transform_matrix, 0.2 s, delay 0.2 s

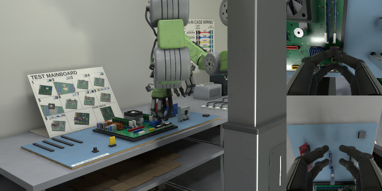R 483 -346 979, 0 0 -100, -100 -2 0, 23, tips 19 -20 147, 18 19 147, -18 19 147, -18 -20 147. L 401 -98 915, 1 0 -100, 2 -100 0, 0, tips 18 3 146, 18 -7 146, -18 -5 146, -18 6 146. Base. Camera -613 968 1258, 72 -68 -16, -69 -72 -4
right matrix: 0.021 -1.000 0.001 0.483 -1.000 -0.021 0.002 -0.346 -0.002 -0.001 -1.000 0.979; gripper: 0.023; thumb: 0.019 -0.020 0.147; index: 0.018 0.019 0.147; middle: -0.018 0.019 0.147; ring: -0.018 -0.020 0.147
left matrix: 1.000 0.024 0.012 0.401 0.024 -1.000 -0.003 -0.098 0.012 0.003 -1.000 0.915; gripper: 0.000; thumb: 0.018 0.003 0.146; index: 0.018 -0.007 0.146; middle: -0.018 -0.005 0.146; ring: -0.018 0.006 0.146
base: 0.000 0.000 0.000

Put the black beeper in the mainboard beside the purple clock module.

right thumb: 0.019 -0.019 0.147
left matrix: 1.000 0.024 0.002 0.400 0.024 -1.000 0.000 -0.098 0.002 0.000 -1.000 0.928; gripper: 0.015; thumb: 0.018 0.015 0.147; index: 0.018 -0.015 0.147; middle: -0.018 -0.014 0.147; ring: -0.018 0.015 0.147
